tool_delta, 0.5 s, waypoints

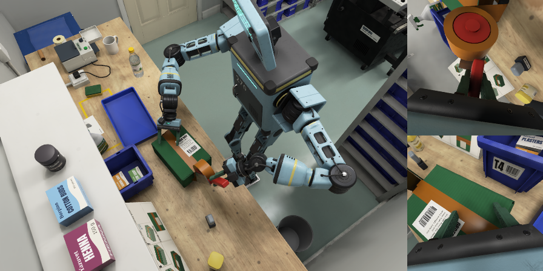R -205 1278 674, -9 75 -66, -99 0 13, 80. L 19 1173 429, -85 49 -20, 50 63 -60, 22. Base. Camera 1398, -2 87 49, 100 2 0

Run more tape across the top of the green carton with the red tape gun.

R491498508500496499501 L484523488502500497478 B500500500
